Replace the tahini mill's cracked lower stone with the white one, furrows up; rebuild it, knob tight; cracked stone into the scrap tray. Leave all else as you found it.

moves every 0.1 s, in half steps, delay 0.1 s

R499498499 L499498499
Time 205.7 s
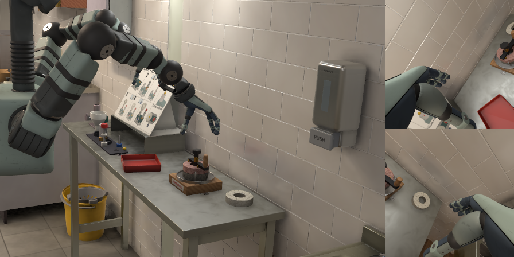C514 R507594621500600500595500530081t513490603i518589604m503590605r489590602e441526560 L461574713501600501404501471080t513510603i518411604m503411605r489410602e375537722

R499494499 L499492499
R497480497e501484501 L497480497e503482500
R497462497e501466501 L497464497e503464500
R497452497e501458501 L497452497e503456497
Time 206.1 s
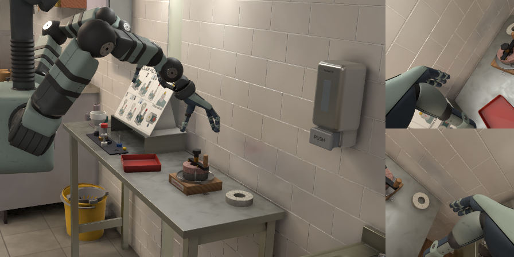C514 R507589621500600500595500530081t513490603i518589604m503590605r489590602e441522560 L461570713501600500404501471080t513510603i518411604m503411605r489410602e375533722

R499452499e500460503 L497450497e504456496
R499456499e500460503 L500456497e504458498
R500468497e506462503 L500468497e503464503
R500484497e507476501 L499484499e503478505
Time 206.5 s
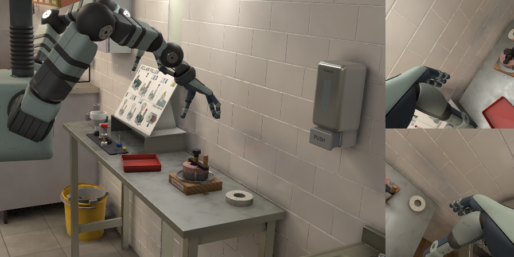C514 R507580621500600500595500530081t513490603i518589604m503590605r489590602e441513560 L461561713501600501404501471080t513510603i518411604m503411605r489410602e375524721

hold
hold
hold
hold
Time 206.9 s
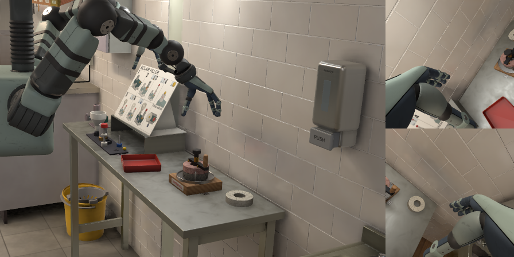C514 R508580621500600500595500530081t513490603i518589604m503590605r489590602e441512560 L461560713501600500404501471080t513510603i518411604m503411605r489410602e375523722

R497498497
B506498506
B518494516
B530490527
B539488535
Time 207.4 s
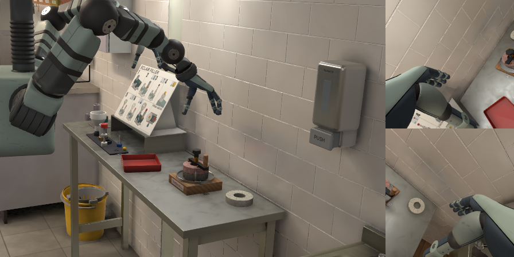C514 R511579625501600500594499533081t513490603i518589604m503590605r489590602e451512564 L461560716501600501405501468080t513510603i518411604m503411605r489410602e378523722

B544486539
L501500499 B545486539
B539488535
B530491527
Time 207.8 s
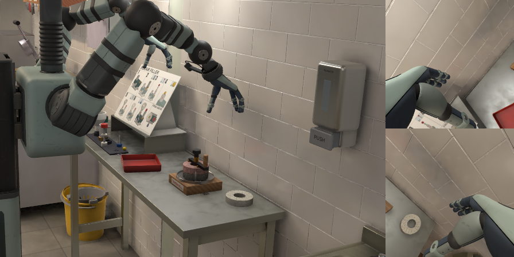C514 R531580642500600500590500544081t513490603i518589604m503590605r489590602e476512574 L471561727500600501410500457080t513510603i518411604m503411605r489410602e384523723

B517495516
hold
hold
hold
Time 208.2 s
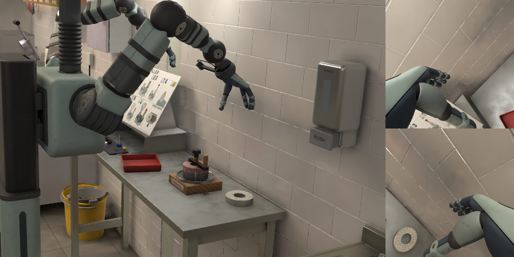C514 R536580649500600500588500547081t513490603i518589604m503590605r489590602e481512577 L473561731500600501412501453080t513510603i518411604m503411605r489410602e385523723

hold
hold
hold
hold
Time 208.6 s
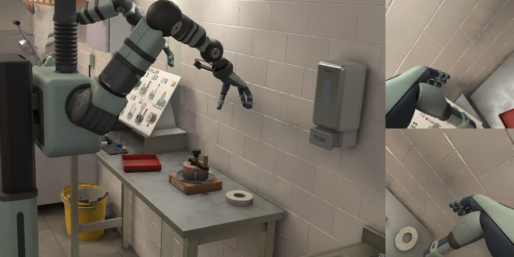C514 R535580649500600500588500547081t513490603i518589604m503590605r489590602e481512577 L472561731500600501412501453080t513510603i518411604m503411605r489410602e386523723

hold
R496498496 L496498496
hold
Li501500500r500513501
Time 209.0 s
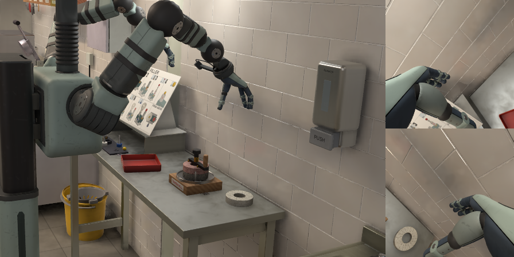C514 R535580649500600500588500547081t513490603i518589604m503590605r489590602e481512577 L472560731501600501412501453080t513510603i518411604m503411605r489410602e386523723

Li502500500m501500500r500537494
Lm502500500r502553471
Lr502543456
hold
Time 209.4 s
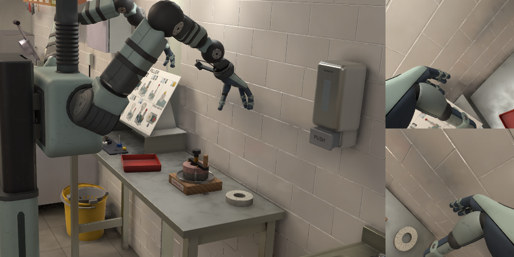C514 R535580649500600500588500547081t513490603i518589604m503590605r489590602e481512577 L472561731500600501412501453080t513510603i519411604m505411605r490455588e386523723

hold
Lr500501494
Rt500501500i500499500m500499500r500499500 Lt500499500i500504501m500501500r500500495
R498504490500494500500t500504501i500496501m500496500r500496500 L506508487500502500500t500496501i500507501m500504500
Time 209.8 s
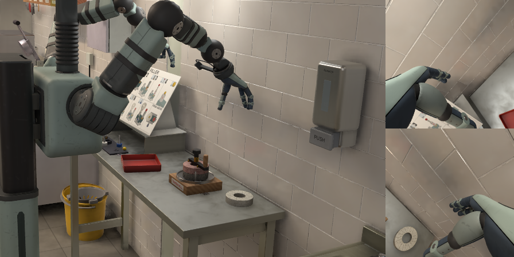C514 R535580649500600500588500547081t513490603i518589604m503590605r489590602e481512577 L472561731501600501412501453080t513511603i520411604m505411605r491467559e386523723

R496510480500488500500t500507501i500493501m500492500r500492500 L514518472500506500500t500493501i500510501m500508500
R494518468500478500500t500510501i500490501m500490500r500490500 L526532453500512500500t500490501i500510500m500510500
R492526458500470500500t500511500i500489500m500489500r500489500 L535546437500516500500t500489501i500511500m500511500
R490532454501466501500t500512500i500489500m500489500r500489500 L540556428500518500500t500488500i500511500m500511500
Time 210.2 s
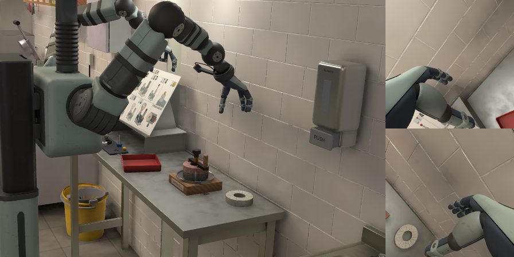C514 R534583644500600500581500558070t513498605i518580606m503581605r490581602e483514568 L476566724500600500409500459068t513502605i520423605m505419605r491466555e390523724

R489532452501464501500t500511500i500489500m500488500r500489500 L543558425500518500500t500489500i500506500m500512500
R489532452500464500500t500511500i500489500m500488500r500489500 L544558427500520500500t500490500i500504500m500505500
R489532452500464500500t500511500i500489500m500488500r500489500 L543558428500520500500t500496500i500503500m500505500
R489532452500464500500t501513498i500494499m500497499r500495500 L541558427499518499500t500501500i501500500m500501500e562512497
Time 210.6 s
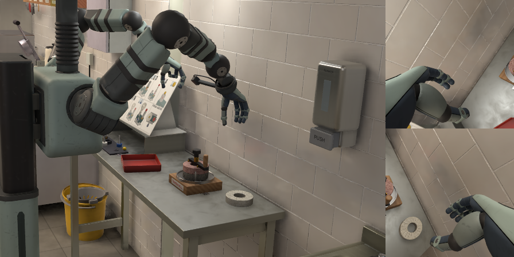C514 R532590634500600500563500578043t513511605i518566606m503567605r490568602e486520553 L486579709500600501404500473046t513490605i520431605m505430605r491466555e401524723

R489532452500464500500t500498500i500499500m500499500r500499500 L541558427499520499500t500489499i500506500m500507499
R490532454500464500500t500498500i500498500m500498500r500498500 L543558428499520499500t500501500i500501500m500501500
R490532454500464500500t499499501 L541558430500518500500t500497500i500502500m500502500
R489534452500464500500t502525494i500487497m500494498r500497500 L540560431500518500500t500503500i500499500
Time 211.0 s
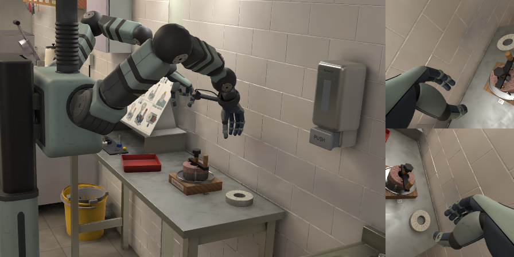C514 R531597625500600500543500590036t513515604i518563605m503564605r490564602e487525544 L495591694500600500401500485037t513485605i520435606m505435605r491466555e412526721

R489538452500464500500t500501500i500499500m500499500r500499500 L539560433499518499500
R490544454500464500500t500501500i500501500 L535562440499516499500
R491550457500466500500t499490502i500506501 L530566449500514497500
R491550468499474501500 L519558466501510499500
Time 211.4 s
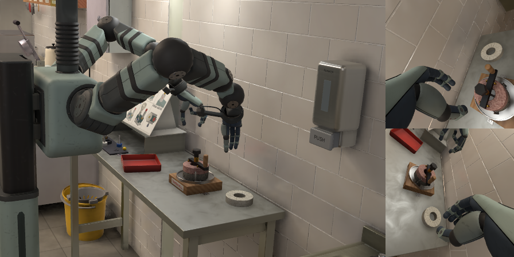C514 R529607613500600501513499599026t513521604i518559605m503561605r490562602e488534535 L505607678500600500400500500041t513488605i520434606m505434605r491466555e430532715

R492542482499486501500 L508544483500506500500e531532498
R494524495500494500500 L500524494
hold
R497498500
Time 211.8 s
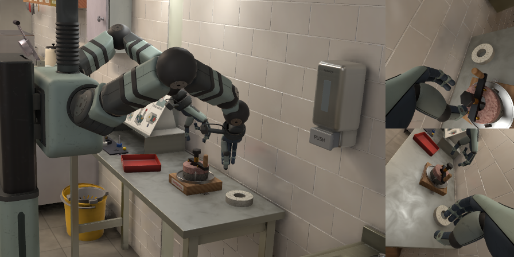C514 R528615610499600500503500600030t512518604i518561605m503561605r490562602e490536535 L508615675500600500400500504041t513488605i520434606m505434605r491466555e434536714

L497498500
hold
hold
hold
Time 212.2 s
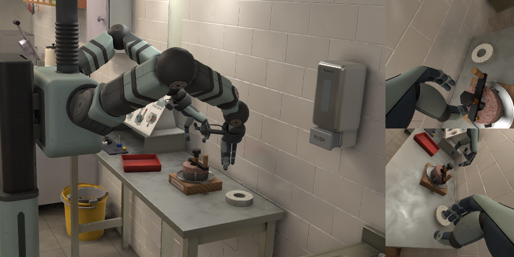C514 R529615609500600501503499600030t512518604i518561605m503561605r490562602e490536535 L508615675500600500400500504041t513488605i520434606m505434605r491466555e434536714

R496496502 L495498503
hold
hold
hold
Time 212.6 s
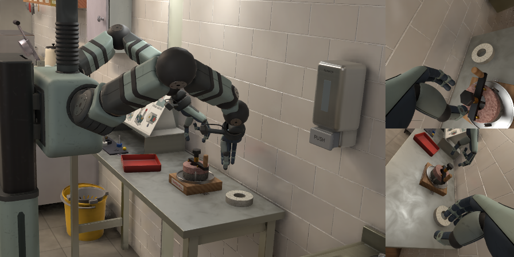C514 R528615609500600500503500600030t512518604i518561605m503561605r490562602e490536535 L507615675500600500400500504041t513488605i520434606m505434605r491466555e434536715

L501512501
L504526501
L503534503
L500534503
